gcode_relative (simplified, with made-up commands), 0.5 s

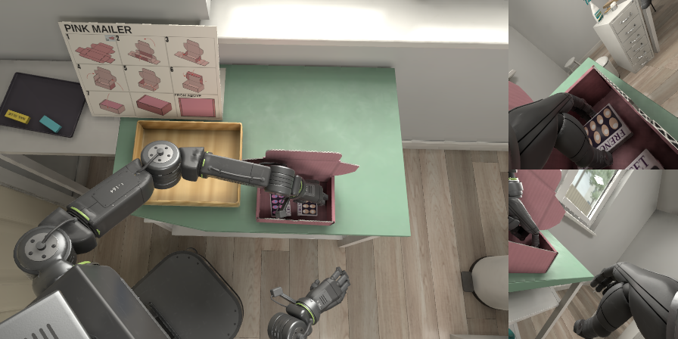R 482 -238 848, 45 7 -89, 87 -24 43, 55, tips 13 6 104, 17 73 105, 4 74 106, -11 74 102, -23 74 92. L 603 -58 796, 0 0 -100, -70 72 1, 53, tips 12 -5 105, 19 -71 105, 5 -71 105, -9 -36 47, -18 -35 43. Base. Camera 349 -101 1829, 19 21 -96, 73 -69 0

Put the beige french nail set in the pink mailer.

T1 G91 G1 X0.0 Y0.0 Z0.0 A0.0 B0.0 C0.0 S54.3
T2 G91 G1 X0.0 Y0.0 Z0.0 A0.0 B0.0 C0.0 S59.3
T2 M100 (thumb) -0.4 25.7 1.9
T2 M100 (index) 1.0 -15.1 0.9
T2 M100 (middle) 0.2 -14.6 1.5
